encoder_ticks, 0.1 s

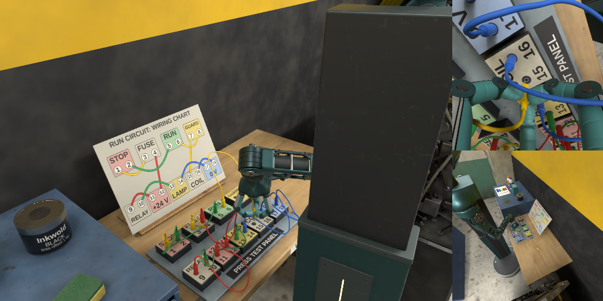R joints -123 5 95 -40 -105 -86, -35 301 75, 0 0 -100, -94 -35 0, 7, tips 0 -14 136, 7 4 133, -12 7 136. Torso joints 820. Base. Camera -763 -89 757, 73 48 -48, 53 -85 -4
645,2104,3124,1588,851,1066,7,0,-14,136,7,4,133,-12,7,136,820,0,0,2048

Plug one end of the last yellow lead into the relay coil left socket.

642,2103,3122,1588,852,1070,0,0,-8,133,4,3,132,-4,3,131,820,0,0,2048
